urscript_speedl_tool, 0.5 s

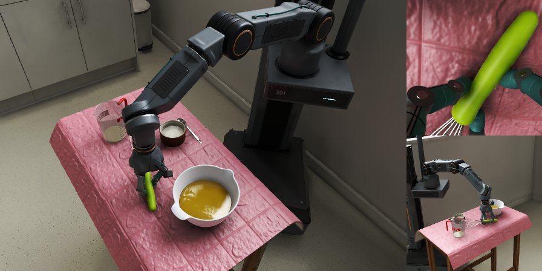R -126 807 581, 1 100 -3, -96 0 -29, 38, tips 0 -11 148, 28 20 147, -28 20 147. Camera 829, 3 72 70, 100 -4 0

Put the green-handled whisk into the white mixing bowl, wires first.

speedl(in_tool([-0.001, 0.000, -0.016, 0.00, 0.00, 0.00]), a=5)
rq_move(216)
set_thumb([0.000, 0.000, 0.000])
set_index([-0.006, -0.004, -0.003])
set_middle([0.005, -0.004, -0.003])
